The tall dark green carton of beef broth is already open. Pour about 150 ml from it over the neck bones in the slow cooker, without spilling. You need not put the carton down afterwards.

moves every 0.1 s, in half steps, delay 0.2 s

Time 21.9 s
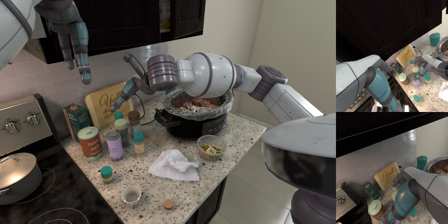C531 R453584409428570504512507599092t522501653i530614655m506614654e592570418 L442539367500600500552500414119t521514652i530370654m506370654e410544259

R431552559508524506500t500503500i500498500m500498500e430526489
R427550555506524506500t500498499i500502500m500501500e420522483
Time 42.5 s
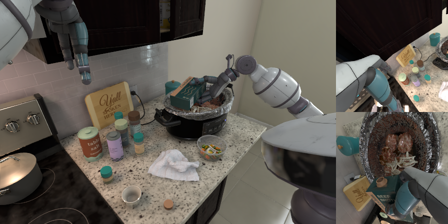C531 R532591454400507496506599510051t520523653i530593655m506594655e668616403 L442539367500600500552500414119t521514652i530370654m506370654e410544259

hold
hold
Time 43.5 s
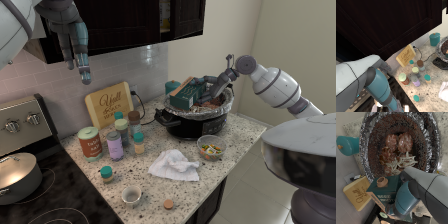C531 R532591454400507496506599510051t520523653i530593655m506594655e668616403 L442539367500600500552500414119t521514652i530370654m506370654e410544259

hold
hold
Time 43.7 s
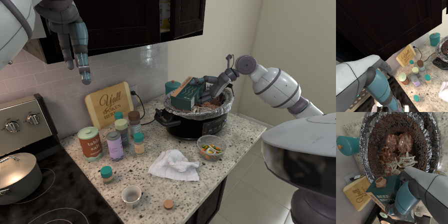C531 R532591454400507496506599510051t520523653i530593655m506594655e668616403 L442539367500600500552500414119t521514652i530370654m506370654e410544259

hold
hold
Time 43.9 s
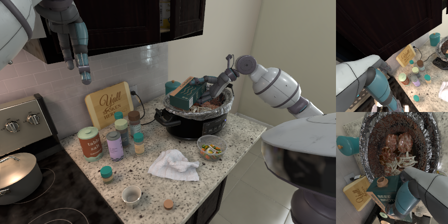C531 R532591454400507496506599510051t520523653i530593655m506594655e668616403 L442539367500600500552500414119t521514652i530370654m506370654e410544259

hold
R500498500498500502500
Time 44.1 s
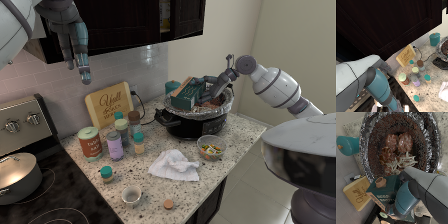C531 R532591454400507496506599510051t520523653i530593654m506594655e668616403 L442539367500600500552500414119t521514652i530370654m506370654e410544259

R500500500
R500502500496498502500
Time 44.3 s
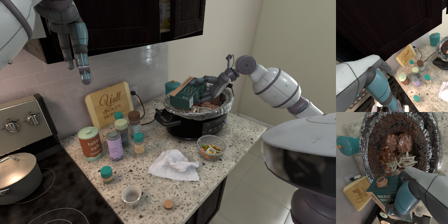C531 R532591454400506496506599510051t520523653i530593655m506594655e668616403 L442539367500600500552500414119t521514652i530370654m506370654e410544259

R500502498494498502500
hold
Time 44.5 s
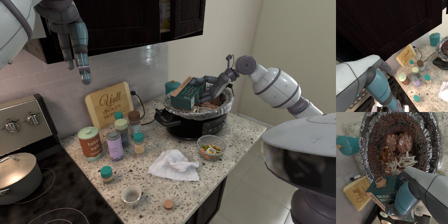C531 R532591454400506495505599509051t520523653i530593654m506594655e668617403 L442539367500600500552500414119t521514652i530370654m506370654e410544259

R500502500496500502500
R500502500494500502500
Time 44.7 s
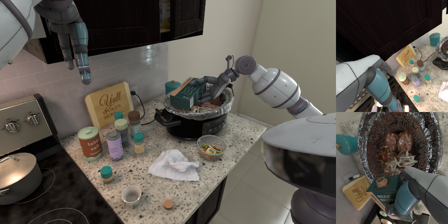C531 R532591454400505495505600507051t520523653i530593655m506594655e668617403 L442539367500600500552500414119t521514652i530370654m506370654e410544259

Re502496500
hold
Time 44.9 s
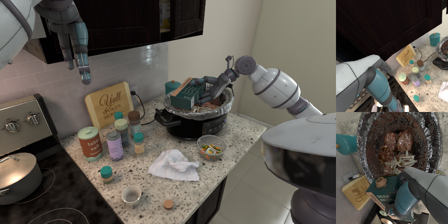C531 R532592454400504494504600506051t520523653i530593654m506594655e668617403 L442539367500600500552500414119t521514652i530370654m506370654e410544259

hold
hold
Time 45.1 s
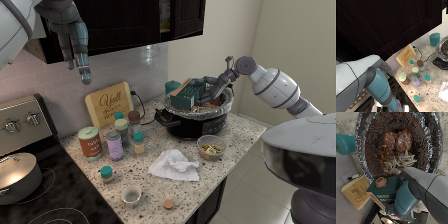C531 R532592454400504494504600505051t520523653i530593655m506594655e668617403 L442539367500600500552500414119t521514652i530370654m506370654e410544259

hold
hold
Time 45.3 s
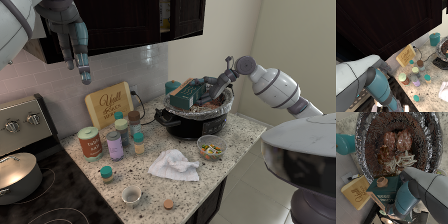C531 R532592454400504494504600505051t520523653i530593655m506594655e668617403 L442539367500600500552500414119t521514652i530370654m506370654e410544259

hold
hold
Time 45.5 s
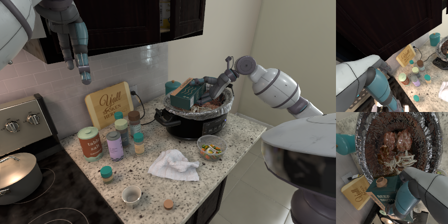C531 R532592454400504494504600505051t521523653i530593655m506594655e668617403 L442539367500600500552500414119t521514652i530370654m506370654e410544259

hold
hold
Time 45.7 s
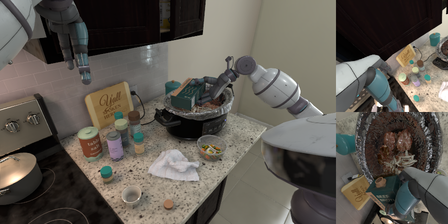C531 R532592454400504494504600505051t521523653i530593654m506594655e668617403 L442539367500600500552500414119t521514652i530370654m506370654e410544259

hold
hold
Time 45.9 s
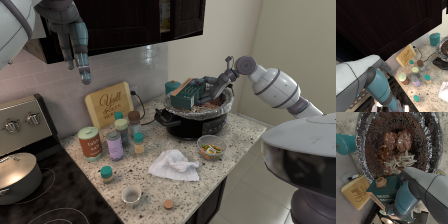C531 R532592454400504494504600505051t521523653i530593655m506594655e668617403 L442539367500600500552500414119t521514652i530370654m506370654e410544259

hold
hold
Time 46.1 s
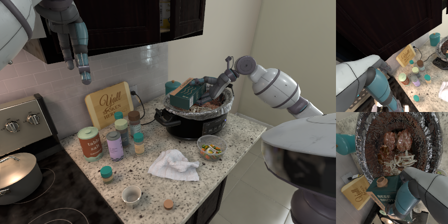C531 R532592454400504494504600505051t521523653i530593655m506594655e668617403 L442539367500600500552500414119t521514652i530370654m506370654e410544259

hold
hold
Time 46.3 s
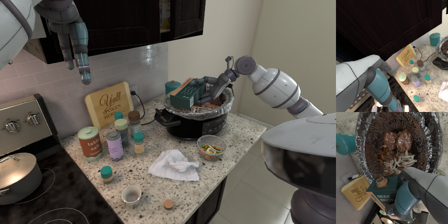C531 R532592454400504494504600505051t521523653i530593655m506594655e668617403 L442539367500600500552500414119t521514652i530370654m506370654e410544259

hold
hold
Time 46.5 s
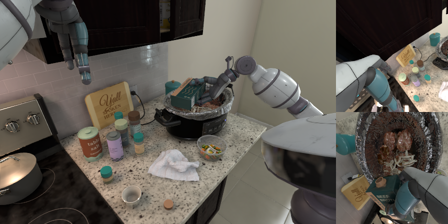C531 R532592454400504494504600505051t521523653i530593654m506594655e668617403 L442539367500600500552500414119t521514652i530370654m506370654e410544259

hold
hold
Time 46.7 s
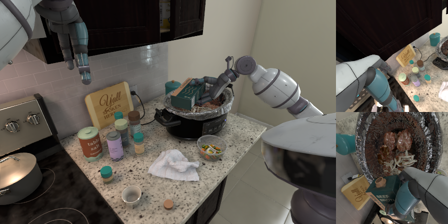C531 R532592454400504494504600505051t521523653i530593655m506594655e668617403 L442539367500600500552500414119t521514652i530370654m506370654e410544259

hold
hold
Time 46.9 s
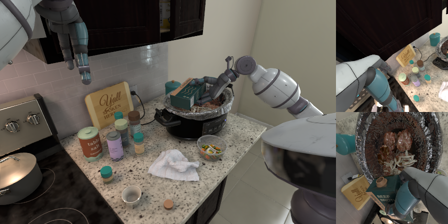C531 R532592454400504494504600505051t521523653i530593655m506594655e668617403 L442539367500600500552500414119t521514652i530370654m506370654e410544259

hold
hold
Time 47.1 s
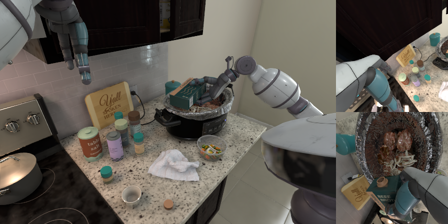C531 R532592454400504494504600505051t521523653i530593655m506594655e668617403 L442539367500600500552500414119t521514652i530370654m506370654e410544259

hold
hold
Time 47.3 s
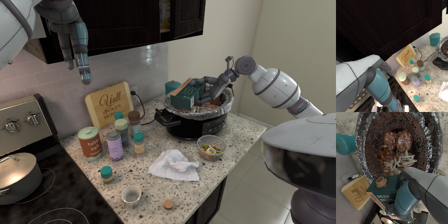C531 R532592454400504494504600505051t521523653i530593655m506594655e668617403 L442539367500600500552500414119t521514652i530370654m506370654e410544259

hold
hold
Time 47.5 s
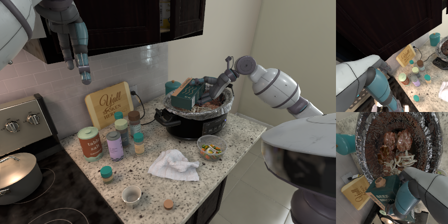C531 R532592454400504494504600505051t521522653i530593654m506594655e668617403 L442539367500600500552500414119t521514652i530370654m506370654e410544259

hold
R500496500502500500500
